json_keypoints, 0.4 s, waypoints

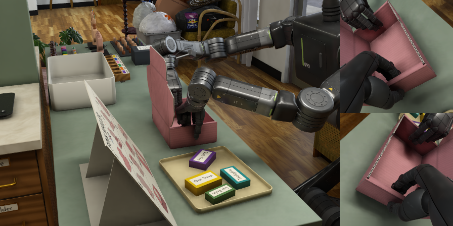R 602 -98 45, 1 -6 -100, 6 100 -6, 8, tips 15 35 125, 24 58 126, 6 58 125, -9 40 66, -21 39 59. L 602 130 41, 0 5 -100, -5 100 5, 7, tips 14 -35 124, 23 -57 125, 6 -57 124, -10 -43 57, -22 -41 52. Base. Camera 1002 1293 636, -24 -89 -39, -96 28 -3
{"right": {"points": [601.6, -90.8, 164.7, 601.6, -112.0, 45.7, 603.2, -84.0, 44.1], "thumb": [15.5, 35.2, 124.5], "index": [24.1, 58.3, 125.6], "middle": [6.4, 58.3, 125.2], "ring": [-9.5, 39.5, 65.6], "little": [-21.1, 39.2, 59.4]}, "left": {"points": [602.6, 123.4, 160.8, 601.6, 143.0, 41.7, 602.9, 116.3, 40.3], "thumb": [13.6, -35.2, 124.0], "index": [23.5, -56.6, 124.9], "middle": [6.4, -57.3, 124.4], "ring": [-9.6, -42.6, 57.0], "little": [-21.6, -40.8, 52.4]}, "base": [0.0, 0.0, 0.000]}

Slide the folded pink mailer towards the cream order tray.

{"right": {"points": [600.1, -96.0, 160.8, 599.3, -112.4, 41.5, 600.5, -92.4, 40.4], "thumb": [16.3, 40.9, 123.2], "index": [23.5, 57.9, 125.5], "middle": [6.4, 58.2, 124.8], "ring": [-9.7, 40.5, 66.8], "little": [-20.9, 39.2, 59.4]}, "left": {"points": [600.1, 119.0, 161.7, 599.1, 135.5, 42.5, 600.1, 115.5, 41.4], "thumb": [14.5, -38.7, 123.0], "index": [22.7, -54.4, 124.5], "middle": [6.2, -54.8, 123.2], "ring": [-9.7, -42.0, 58.6], "little": [-21.2, -40.9, 53.6]}, "base": [6.1, 8.5, 0.001]}
